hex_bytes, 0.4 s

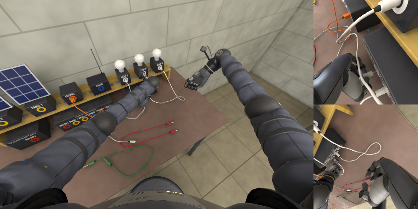R 155 468 489, -84 25 -48, 9 94 33, 7, tips 17 31 106, 18 63 108, 7 44 74, -10 40 66, -21 39 60. L -90 628 514, 12 88 46, 83 -34 45, 1, tips 19 -35 106, 20 -57 108, 7 -45 62, -11 -44 55, -23 -42 51. Base. Head 0 53. Camera 655, 0 80 61, 100 0 0

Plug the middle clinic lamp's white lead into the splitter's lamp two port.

800800800800800800EC48008008008008008008008008008008008008008008008A481F839800800800FFA7EF7E17F58038317EB800800800800800800800800800800800800800800
